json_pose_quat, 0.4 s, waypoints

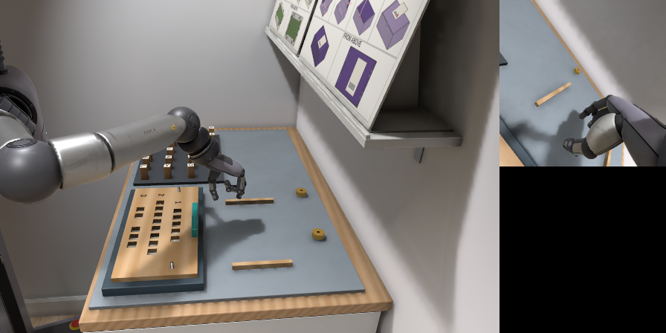R 493 -284 81, -3 1 -100, 98 -18 -3, 25, tips 13 14 104, 13 65 105, 5 37 62, -9 34 55. Base. Camera 250 -996 552, 34 82 -47, 93 -37 3
{"arm": {"position": [0.493, -0.284, 0.081], "rotation": [0.014, -0.768, -0.640, 0.010], "gripper": 0.025, "thumb": [0.013, 0.014, 0.104], "index": [0.013, 0.065, 0.105], "middle": [0.005, 0.037, 0.062], "ring": [-0.009, 0.034, 0.055]}, "base": [0.000, 0.000, 0.000]}

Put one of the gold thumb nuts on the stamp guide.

{"arm": {"position": [0.667, -0.246, 0.081], "rotation": [0.001, -0.721, -0.693, 0.002], "index": [0.013, 0.066, 0.105]}}
